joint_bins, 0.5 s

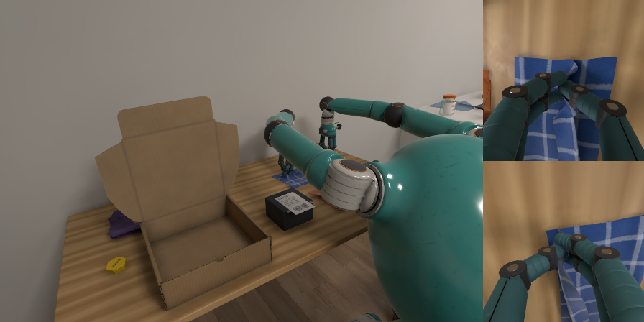R joints 125 33 -81 37 99 -95 -160, 679 -108 839, -6 0 -100, -98 -18 5, 0, tips 0 -4 144, 12 -2 145, -12 3 147. L joints 127 39 -94 50 -69 107 46, 592 159 836, -35 20 -92, 93 20 -31, 0, tips 0 4 145, 12 -5 147, -12 -6 145. Torso joints 324. Base. Camera -398 628 1362, 89 -25 -39, -30 -95 -9

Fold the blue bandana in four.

137 128 136 123 126 108 126 0 128 128 128 128 128 128 128 128 128 137 130 124 127 141 138 129 0 128 128 128 128 128 128 128 128 128 127 128 128 128
